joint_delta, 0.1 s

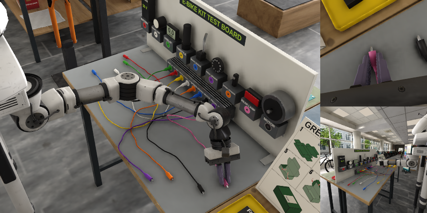R joints -5 82 86 72 -101 -69 43, 737 -431 15, -15 -48 -86, -96 29 0, 12. Torso joints 607. Base. Camera 141 -952 1036, 40 63 -67, 84 -54 0

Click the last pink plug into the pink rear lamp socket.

R489514492522504498459488 B500500500
